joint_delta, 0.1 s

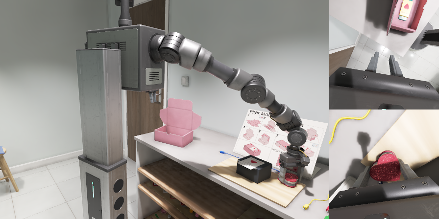R joints 51 56 -116 27 -34 34 43, 361 -741 31, 0 0 -100, -68 73 0, 76. L joints 95 32 -115 89 -59 9 -119, 570 230 257, 2 -17 -98, -100 -4 -1, 30. Torso joints 922. Base. Camera -691 -746 542, 80 55 -22, 57 -82 2

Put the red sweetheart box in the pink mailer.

R506507502512495493497497 B500500500
